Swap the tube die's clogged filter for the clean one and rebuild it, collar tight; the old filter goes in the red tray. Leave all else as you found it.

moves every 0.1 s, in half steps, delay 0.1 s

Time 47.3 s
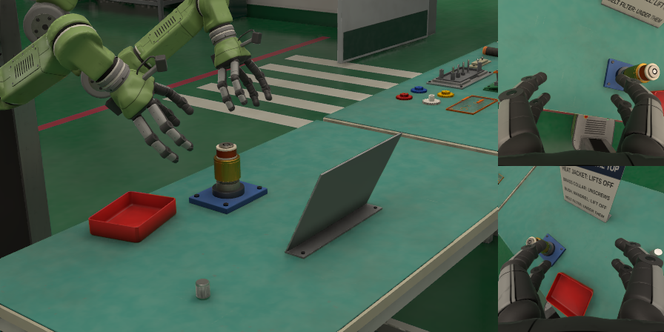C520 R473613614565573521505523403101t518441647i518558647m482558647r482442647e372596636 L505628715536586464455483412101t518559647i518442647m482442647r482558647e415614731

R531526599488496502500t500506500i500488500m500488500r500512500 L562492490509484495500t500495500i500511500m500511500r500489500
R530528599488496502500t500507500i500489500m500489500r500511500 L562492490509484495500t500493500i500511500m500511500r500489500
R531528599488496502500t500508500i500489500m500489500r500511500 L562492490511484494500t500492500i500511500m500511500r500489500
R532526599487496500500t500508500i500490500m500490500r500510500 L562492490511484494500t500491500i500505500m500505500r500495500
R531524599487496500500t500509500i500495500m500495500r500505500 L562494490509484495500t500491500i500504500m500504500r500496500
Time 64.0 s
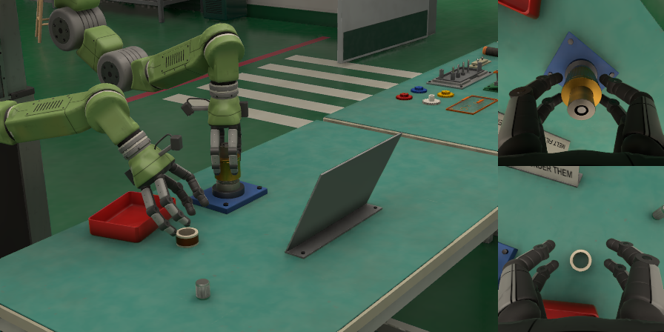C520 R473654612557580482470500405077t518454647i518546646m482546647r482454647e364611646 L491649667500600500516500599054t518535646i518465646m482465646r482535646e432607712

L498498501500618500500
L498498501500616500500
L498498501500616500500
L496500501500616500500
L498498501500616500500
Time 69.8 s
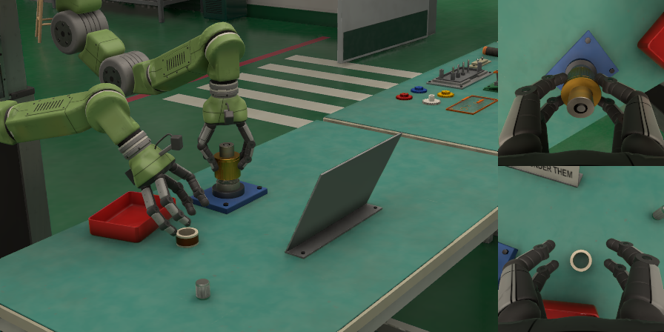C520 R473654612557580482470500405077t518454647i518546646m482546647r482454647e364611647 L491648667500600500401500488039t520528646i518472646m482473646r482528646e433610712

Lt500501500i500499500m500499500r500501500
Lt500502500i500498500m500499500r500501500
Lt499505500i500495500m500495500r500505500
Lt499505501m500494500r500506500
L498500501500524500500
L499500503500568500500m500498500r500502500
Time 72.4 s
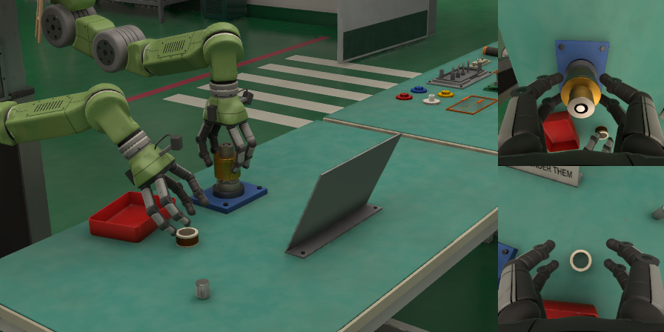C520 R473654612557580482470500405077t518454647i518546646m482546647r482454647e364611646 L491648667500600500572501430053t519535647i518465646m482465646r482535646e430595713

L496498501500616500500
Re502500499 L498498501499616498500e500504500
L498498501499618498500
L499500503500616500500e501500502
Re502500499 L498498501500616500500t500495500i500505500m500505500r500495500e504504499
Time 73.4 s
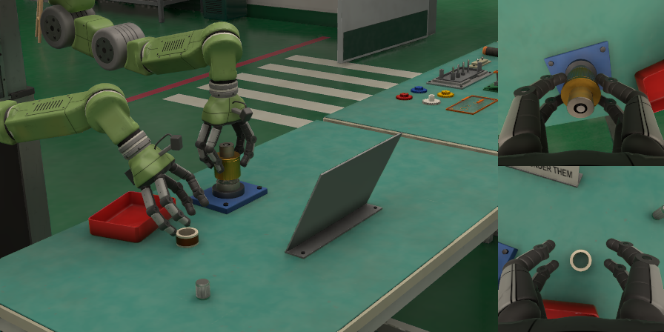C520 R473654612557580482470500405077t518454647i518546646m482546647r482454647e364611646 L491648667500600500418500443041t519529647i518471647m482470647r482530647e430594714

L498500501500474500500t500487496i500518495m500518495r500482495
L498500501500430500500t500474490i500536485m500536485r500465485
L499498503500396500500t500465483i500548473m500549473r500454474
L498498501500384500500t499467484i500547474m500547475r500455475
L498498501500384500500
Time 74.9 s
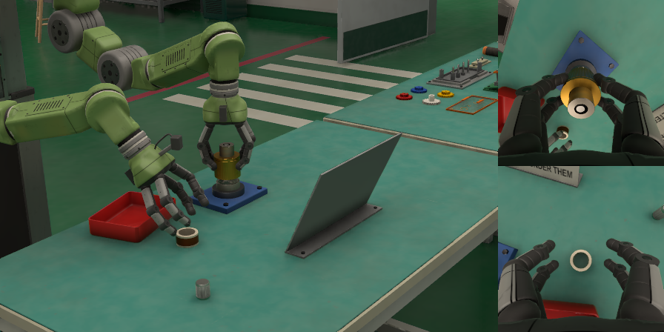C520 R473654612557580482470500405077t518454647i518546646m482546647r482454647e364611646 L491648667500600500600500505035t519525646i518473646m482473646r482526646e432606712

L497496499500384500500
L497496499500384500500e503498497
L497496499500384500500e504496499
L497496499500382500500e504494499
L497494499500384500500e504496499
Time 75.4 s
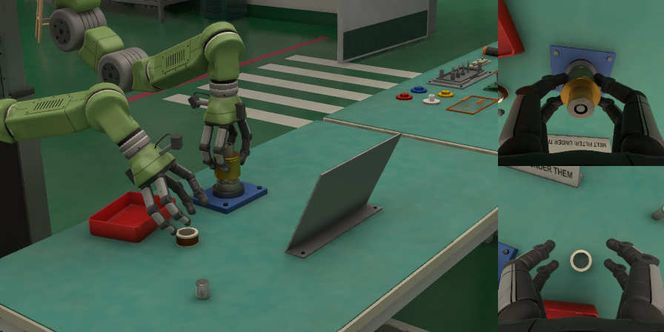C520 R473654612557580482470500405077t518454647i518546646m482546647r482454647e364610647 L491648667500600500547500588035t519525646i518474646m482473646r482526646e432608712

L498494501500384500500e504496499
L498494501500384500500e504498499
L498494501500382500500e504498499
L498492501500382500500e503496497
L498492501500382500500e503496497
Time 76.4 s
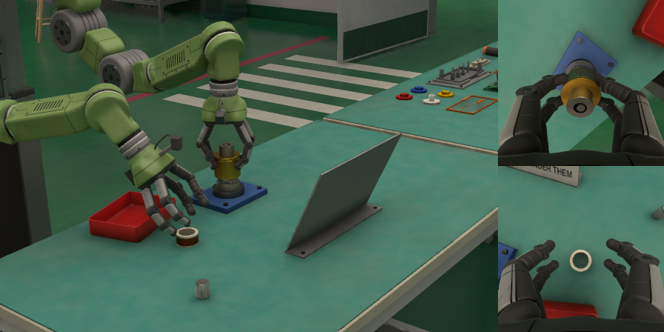C520 R473654612557580482470500405077t518454647i518546646m482546647r482454647e364610647 L491648667500600500400500500035t519525646i518474646m482473646r482526646e432609712

hold
L498492501500498500500
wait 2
L498494501t499483494i501526491m501526491r501475491
L498496501t500501500i500501500m500501500r500499500
Li500499500m500499500r500501500
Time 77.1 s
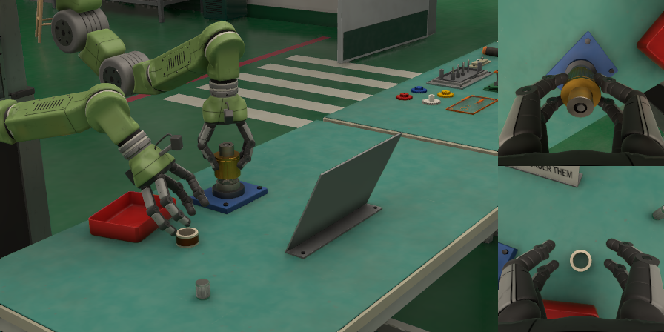C520 R473654612557580482470500405077t518454647i518546646m482546647r482454647e364610647 L491648667500600500401500488036t519526646i518473646m482473646r482527646e433610711

Lt500501500i500499500m500499500r500501500
Lt500501500i500499500m500499500r500501500
Lt500502500i500498500m500498500r500501500
Lt499506500i500494500m500494500r500505500
L498500501500508500500t499507500i500494500m500493500r500506500
L498500501500546500500t499504500m500496500
L498500501500588500500i500498500r500502500
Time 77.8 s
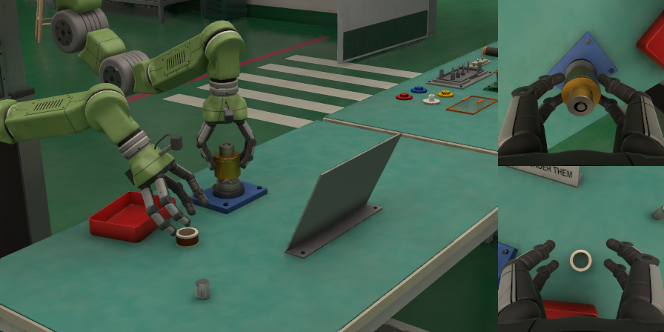C520 R473654612557580482470500405077t518454647i518546646m482546647r482454647e364610647 L491647667500600500401500490050t519533646i518467646m482466646r482533646e433610711

L497500503500612500500
L497500503500616500500
L498498501500616500500
L498498501500616500500
Re502502499 L498498501500616500500e497476503
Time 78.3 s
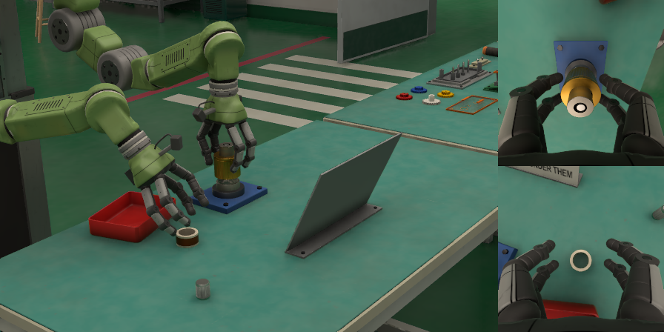C520 R473654612557580482470500405077t518454647i518546646m482546647r482454647e364610647 L491647667500600500431500572053t518535646i518465646m482465646r482535646e432606712

L498498501500616500500
L498498501500616500500
L498500501500618500500
L498500501500618500500
L498500501500616500500
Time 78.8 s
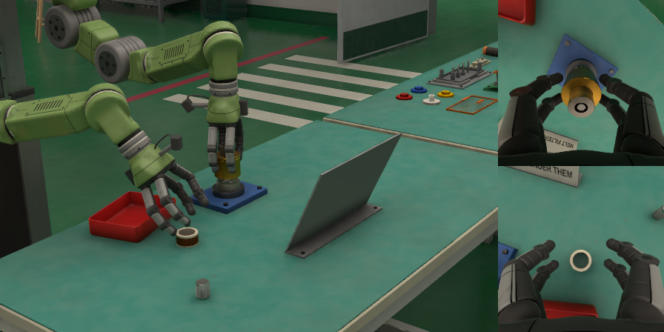C520 R473654612557580482470500405077t518454647i518546646m482546647r482454647e364610646 L491647667500600500527500596053t518535646i518465646m482465646r482535646e431601713

L498498501500616500500
L498498501500616500500
L496498501500616500500
L498498501500616500500
L498498501500616500500
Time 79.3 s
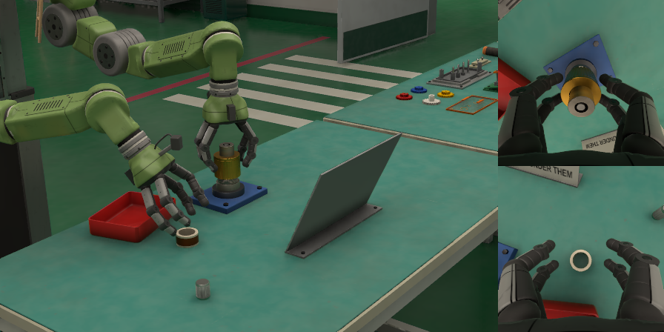C520 R473654612557580482470500405077t518454647i518546646m482546647r482454647e364610646 L491647667500600500596500526053t518535646i518465646m482465646r482535646e430597713

L498498501500618500500e500496500
L498498501500618500500
L498498501500616500500e500502500
Re502494499 L498498501500616500500e500504500
L498500501500616500500
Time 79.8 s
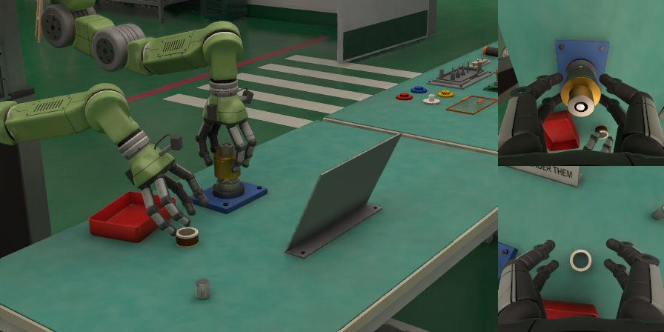C520 R473654612557580482470500405077t518454647i518546646m482546647r482454647e364611646 L491647667500600500572500431053t518535646i518465646m482465646r482535646e430594713

L500498500498616501500e500500500
L498500501498618501500
L498498501500618500500
L499496503499618498500t500498500i500503500m500502500r500497500
L497500503500616500500t500496500i500505500m500505500r500495500
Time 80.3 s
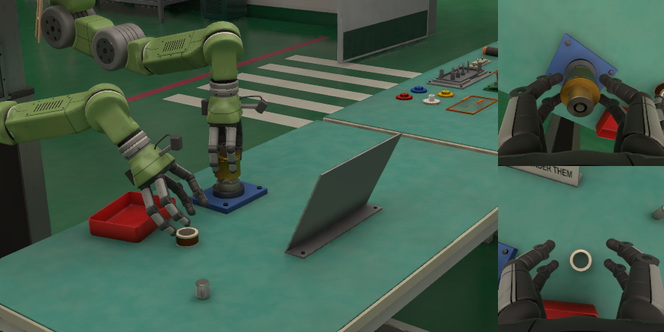C520 R473654612557580482470500405077t518454647i518546646m482546647r482454647e364611646 L491647667500600500477500403053t518535646i518465646m482465646r482535646e430593713

L496500501500608500500t500496500
L498498501500570500500t500496500i500505500m500505500r500495500
Lt500496500i500505500m500505500r500495500
L498498501500504500500t500496500i500505500m500505500r500495500
L498498501500492500500t500500501i500501500m500501500r500499500
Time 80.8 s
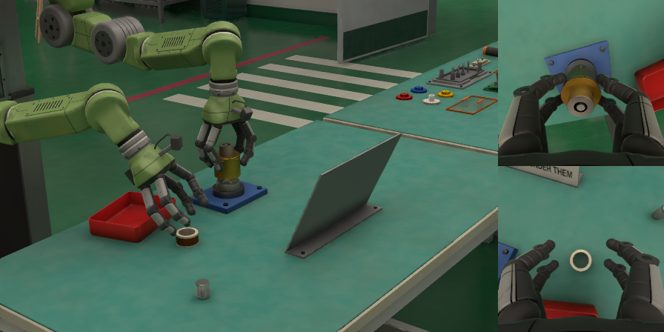C520 R473654612557580482470500405077t518454647i518546646m482546647r482454647e364611646 L491647667500600500418500443043t518529646i518470647m482470646r482530647e430590714

L498500501500454500500t500487496i500519494m500519494r500481494
L498500501500412500500t500474490i500537484m500537484r500463484
L498498501500388500500t500466484i500547474m500547474r500453474
L498496501499384498500i500546475m500546475r500454475
L498496501499384498500m500545476
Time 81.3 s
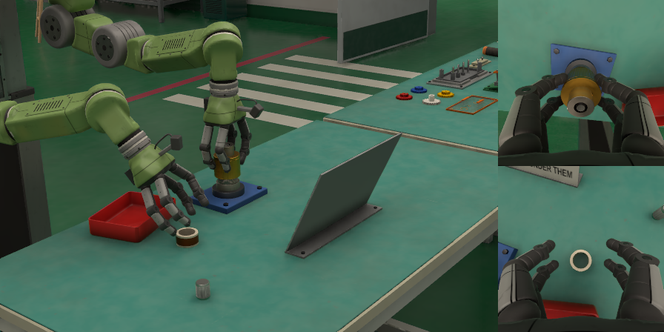C520 R473654612557580482470500405077t518454647i518546646m482546647r482454647e364611646 L491648667499600500457500410037t519526646i518473646m482474646r482526646e430593714

L498496501500384500500
L498496501500382500500r500455476
L498496501500384500500
L498496501500384500500
L498496501500384500500
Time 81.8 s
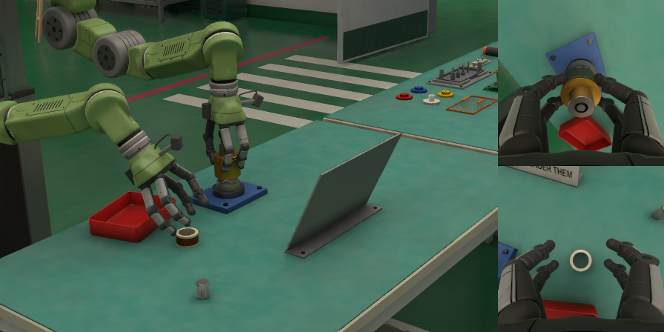C520 R473654612557580482470500405077t518454647i518546646m482546647r482454647e364611646 L491648667500600500555500417036t519526645i518473646m482474646r482526646e430599713

L498496501500384500500
L498496501500382500500
L498496501502382499500
L498496501500384500500
L498496501500384500500
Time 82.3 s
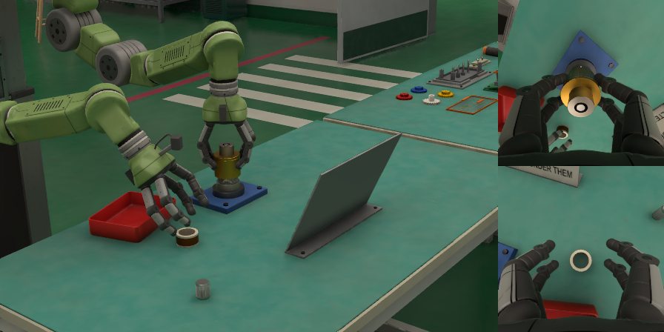C520 R473654612557580482470500405077t518454647i518546646m482546647r482454647e364611646 L491648667500600500600500505036t519526645i518473646m482474646r482526646e431604713

L498494501500384500500
L498494501500384500500e503504497
L498496501500384500500
L498496501500384500500e505500496
L498496501500382500500e505498496
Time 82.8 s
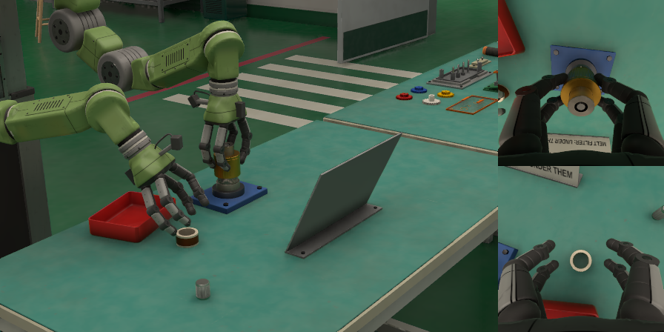C520 R473654612557580482470500405077t518454647i518546646m482546647r482454647e364610646 L491647667500600500547500588036t519526645i518473646m482474646r482526646e432607712

L498494501500382500500e504494499
L496496501500384500500e504498499
L498496501500384500500e502496499
L498496501500384500500e501496497
Re502500499 L498494501500384500500e500494500
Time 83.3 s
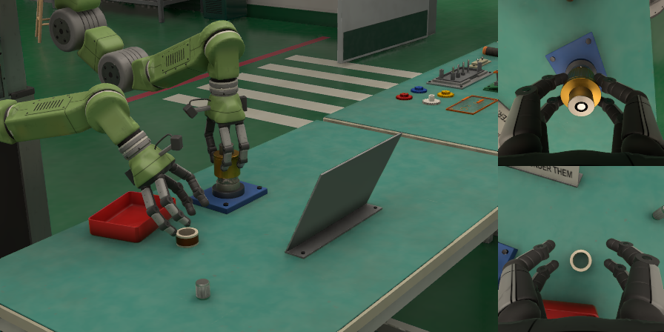C520 R473654612557580482470500405077t518454647i518546646m482546647r482454647e364610647 L491647667500600500448500585036t519526645i518473646m482474646r482526646e432607712

L496494501500382500500
L498494501499382498500
L498494501499390498500
L498494501500430500500
L498496501500472500500
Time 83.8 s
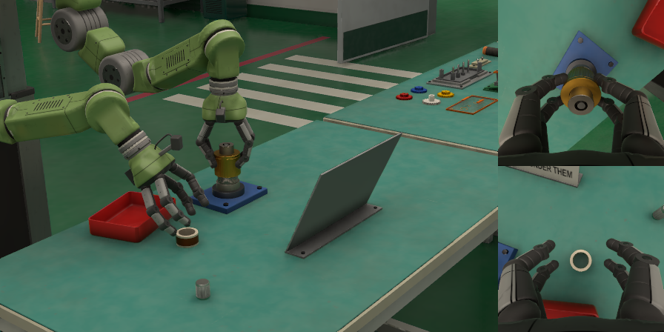C520 R473654612557580482470500405077t518454647i518546646m482546647r482454647e364610647 L491647667500600500400500500036t519526645i518473646m482474646r482526646e433609711

hold
hold
L498492501i501546476m501545476r501455476
L498488501i501546476m501545476r501455476
L498474501i501546476m501545476r501455476
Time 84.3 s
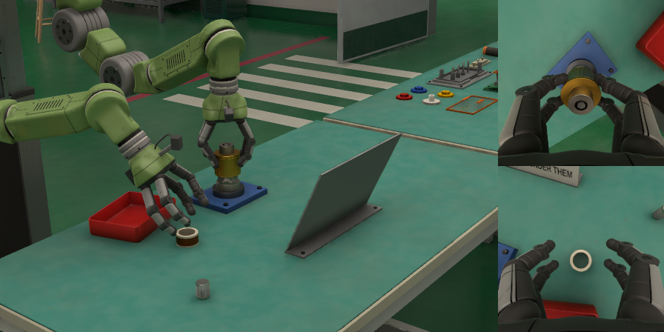C520 R473654612557580482470500405077t518454647i518546646m482546647r482454647e364610647 L491646667500600500401500488036t519526645i518473646m482474646r482526646e433610711

R499498503t500503500i500497500m500498500r500503500 L498460501t498469486i501545476m501544476r501455476
R501490515500496500500t500508500i500491500m500492500r500508500 L498446501i501545476m501544476r501455476
R504480530500492500500t500512500i500488500m500488500r500512500 L496438501i502545476m502544476r502455476
R509464554501488502500t500512500i500488500m500488500r500512500 L498434501i502545476m502544476r502455476
R515454573501484504500t500507500i500494500r500507500 L501436504i502545476m502544476r502455476
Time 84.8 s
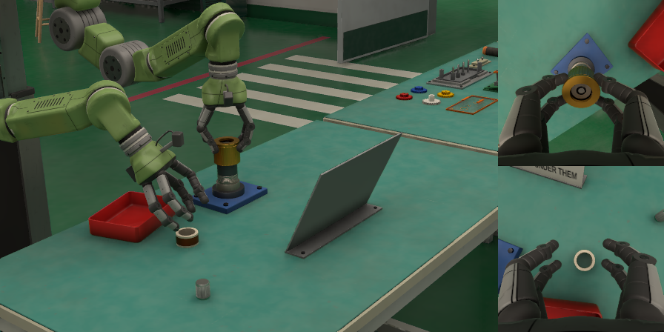C520 R474652615558580483472500404062t518461647i518539646m482540647r482460647e364610647 L491636667500600500401500488035t520525645i518474646m482474646r482526646e434602711

R520444588501480504500t500509498i500486497m500486497r500514497 L514446517499500496500i502545476m502544476r502455476
R520442594501478504500t500502500i500498500m500498500r500502500 L531458530499498490500i502545476m502544476r502455476
R522446598501476504500t500505499i500494499m500493499r500506499 L552476550496498482500i502545476m502544476r502455476
R522452598499476504500t500515496i500481495m500480494r500520494 L568486566495498478500i502545476m502544476r502455476
R521460603501476504500t500504499i500494499m500493499r500507499 L577496574496496476500i502545476m502544476r502455476e510534524
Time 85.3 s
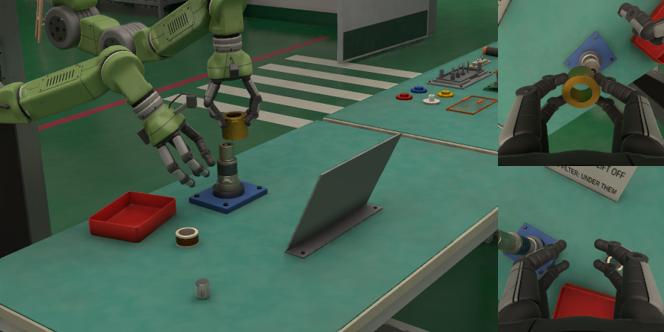C520 R479639637557582493489499401041t518471646i518528646m482528646r482472646e368605649 L497625672507600499401506487035t520525645i518474646m482474646r482526646e435594713

R522466604501478504500t500495502i500506502m500507502r500494502 L580498577496496474500i502545476m502544476r502455476
R521474596501480502500 L580498577495496472500t497469486i502545476m502544476r502455476
R517478583501482502500 L580496577495496472500i502545476m502544476r502455476
R510488558503486501500 L577498576497496472500i502545476m502544476r502455476
R504492532m500501500 L577498576495496472500i502545476m502544476r502455476
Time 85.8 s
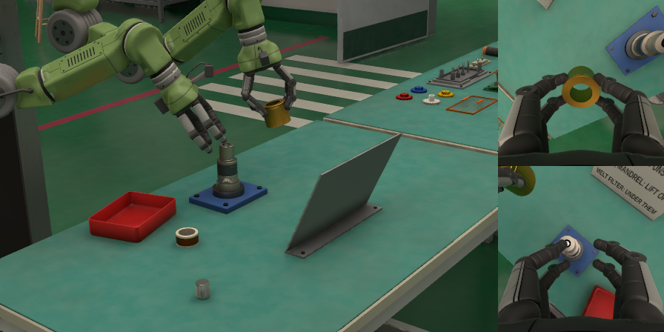C520 R485632662555584503508499400040t518472647i518528646m482528647r482473646e377601653 L519625692528596495405527483035t520526645i518474646m482474646r482526646e439604719

R500496513 L574498572496496474500i503545476m503544476r503455476
R497498503500498500500 L568496566496496476500i503545476m503544476r503455476
L552496548498498482500i503545476m503544476r503455476
L533496531498498486500i503545476m503544476r503455476
L513496515i503545476m503544476r503455476
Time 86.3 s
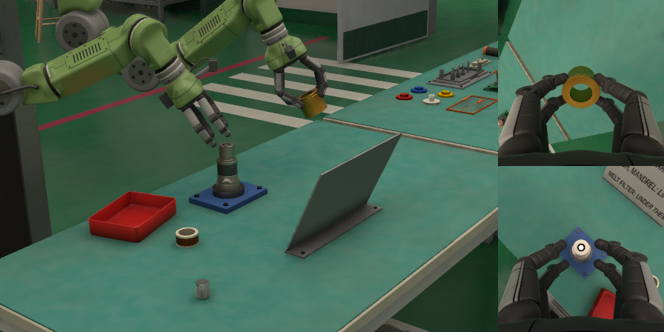C520 R486631666554584506511500401041t518472647i518528646m482529647r482472647e378600654 L538625709547588493413544479035t520526645i518474646m482474646r482526646e443609724

Li503545476m503544476r503455476
Li503545476m503544476r503455476
Li503545476m503544476r503455476
Li503545476m503544476r503455476
Li503545476m503544476r503455476
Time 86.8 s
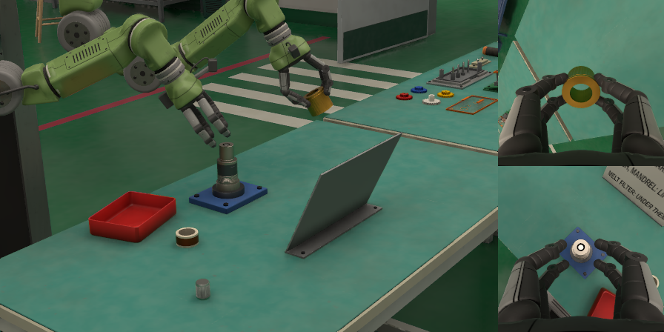C520 R486631666554584506511500401041t518472647i518528646m482529647r482472647e378600654 L540625711549587492414547478035t520526645i518474646m482474646r482526646e443610725

R496502501 Li503545476m503544476r503455476
R496510499 Li503545476m503544476r503455476
R497522499t500506500i500495500m500495500r500505500 Li503545476m503544476r503455476
R497534499 Li503545476m503544476r503455476
R497540499t500506500m500495500r500505500 Li503545476m503544476r503455476
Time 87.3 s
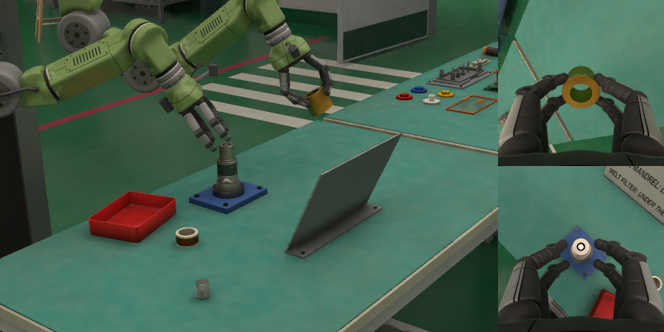C520 R486634666554584506511500401036t518475647i518526646m482527647r482474647e378601654 L540626711549587492414547478035t520526645i518474646m482474646r482526646e443610725

R497536499t500506500i500495500m500495500r500505500 Li503545476m503544476r503455476
R497526499t500506500i500495500m500495500r500505500 Li503545476m503544476r503455476
R496514499t500501499i500499500m500495500r500505500 Li503545476m503544476r503455476
R496508499t500500499i500501500m500495500r500505500 Li503545476m503544476r503455476
R496506499m500495500r500505500 Li503545476m503544476r503455476
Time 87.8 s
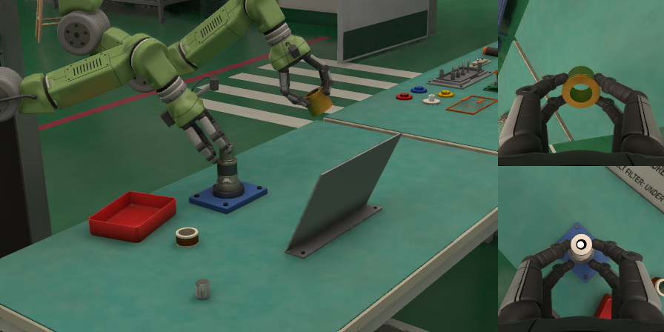C520 R486641666555584506511500401028t519479647i518523647m482519647r482481647e377604654 L540625711549587492414547478035t520526645i518474646m482474646r482526646e443610725

Rm500495500r500505500 Li503545476m503544476r503455476
Rm500495500r500505500 Li504545476m504544476r504455476
Rm500495500r500505500 Li504545476m504544476r504455476
Rm500495500r500505500 Li504545476m504544476r504455476
Ri500499500m500495500r500505500 Li504545476m504544476r504455476
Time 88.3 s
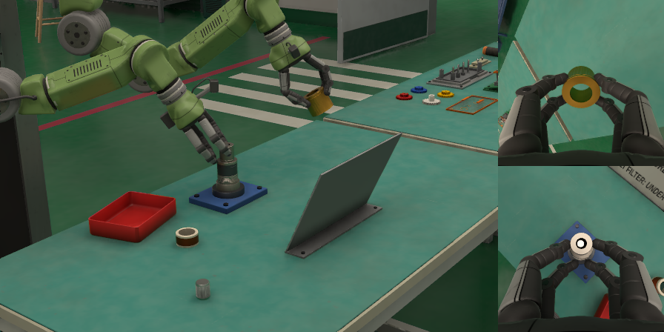C520 R486642666554584506511500401029t519479647i518524647m482512647r482489647e376604654 L540626711549587492414547478035t520526645i518474646m482474646r482526646e443610725

Rm500495500r500505500 Li504545476m504544476r504455476
Rm500495500r500505500 Li504545476m504544476r504455476
Rt500506498i500490497m500492496r500508496 Li504545476m504544476r504455476
Rt500519492i500472488m500475484r500525484 Li504545476m504544476r504455476
Rt500531484i500458476m500462470r500538470 Li504545476m504544476r504455476
Rt500533482i500455472m500460467r500540467 Li504545476m504544476r504455476
Li504545476m504544476r504455476
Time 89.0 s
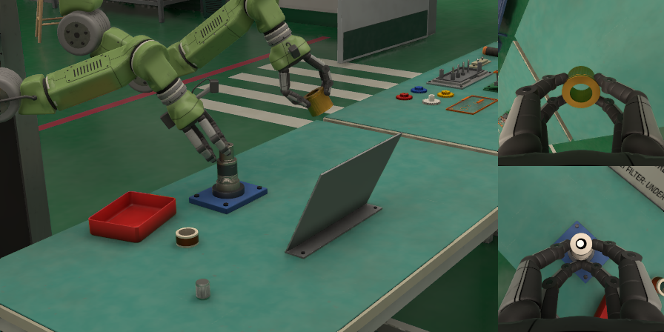C520 R486642666554584506511500401024t519481645i518521646m482505645r482496645e376604654 L540626711549587492414547478035t520526645i518474646m482474646r482526646e443610725

Li504545476m504544476r504455476
Li504545476m504544476r504455476
Li504545476m504544476r504455475
Li504545476m504544476r504455475
Li504545476m504544476r504455476
R496494499 Li504545476m504544476r504455476
Li504545476m504544476r504455475
Li504545476m504544476r504455475
Li504545476m504544476r504455475
Li505545476m505544476r505455476
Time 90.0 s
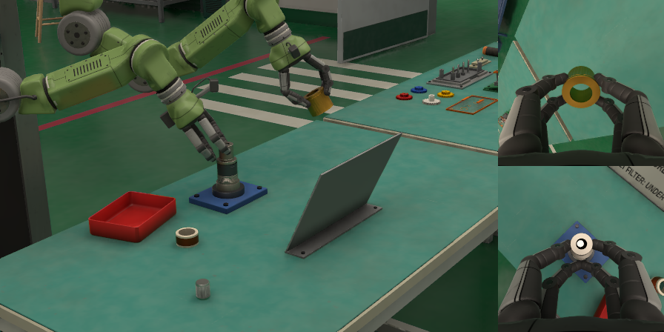C520 R486642666554584506511500401024t519482645i518521646m482505645r482496645e376604654 L540626711549587492414547478035t520526645i518474646m482474646r482526646e443610725

Li505545476m505544476r505455476
R497492499 Li505545476m505544476r505455475
R496484499 Li505545476m505544476r505455475
R496470499 Li505545476m505544476r505455475
R496460501 Li505545476m505544476r505455475
R498450501 Li505545476m505544476r505455475
R496450501 Li505545476m505544476r505455475
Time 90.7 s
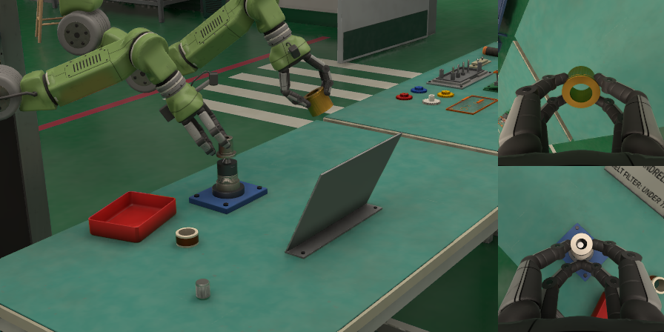C520 R486637666554584506511500401024t519482645i518521646m482505645r482496645e377602654 L540626711549587492414547478035t520526645i518474646m482474646r482526646e443610725

R496460499 Li505545476m505544476r505455475
R496474499 Li505545476m505544476r505455475
Li505545476m505544476r505455475
Li505545476m505544476r505455475
Li505545476m505544476r505455475
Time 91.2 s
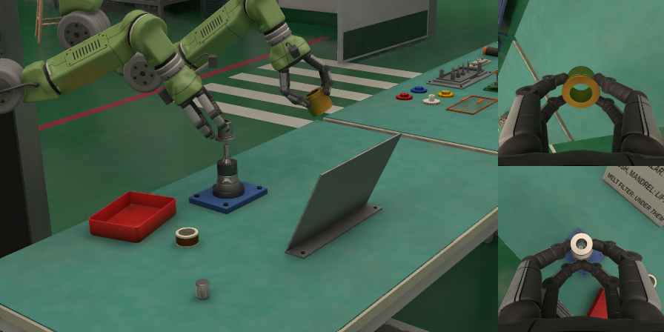C520 R486629666554584506511500401024t519482645i518521646m482505645r482496645e378599654 L540626711549587492414547478035t520526645i518474646m482474646r482526646e443610725

Li505545476m505544476r505455475
Lt497469486i505545476m505544476r505455475
Li505545476m505544476r505455475
R498494492500502500500 Li505545475m505544475r505455475
R500490481500504500500 Li505545475m505544475r505455475
R504494461502508499500 Li505545476m505544476r505455475
R507506439501514497500 Li505545476m505544476r505455475
R510526421499516498500 Li505545475m505544475r505455475
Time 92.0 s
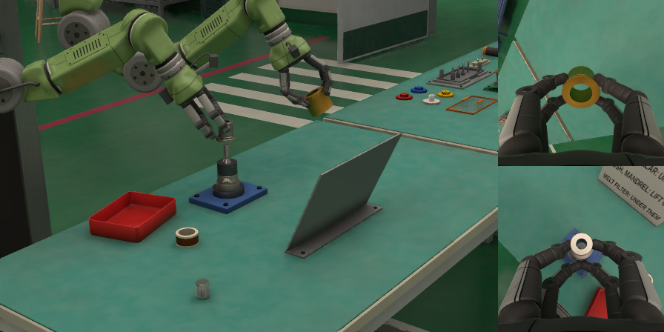C520 R487628663554584505509500400024t519482645i518521646m482505645r482496645e379599653 L540626711549587492414547478036t519526645i518474646m482474646r482526646e443610725

R511546412499518498500 Li505545475m505545475r505455475
R511558410500518500500 Li505545476m505544476r505455475
R511564410500518500500 Li506545476m506544476r505455475
R512564410497518499500 Li506545475m506544475r506455475
R511566410497520499500 Li506545475m506545475r506455475
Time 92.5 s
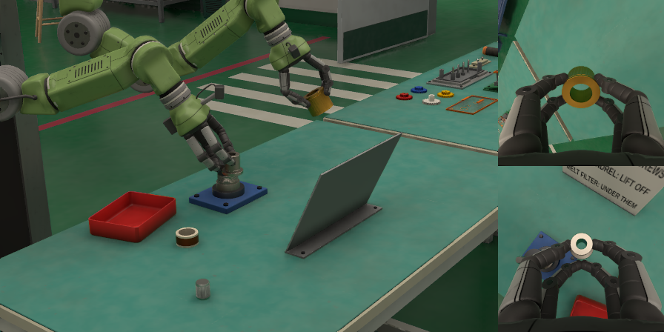C520 R491640640554584497493501400024t519482645i518521646m482505645r482496645e381602649 L540626711549587492414547478036t519526645i518474646m482474646r482526646e443610725

R512562414499520498500 Li506545475m506544475r506455475
R512558420499516498500 Li506545476m506544476r506455475
R509552436499512498500 Li506545476m506544476r506455475
R503544457499510498500 Li506545475m506544475r506455475
R499534479t500517493i500475490m500477487r500523487 Li506545475m506545475r506455475
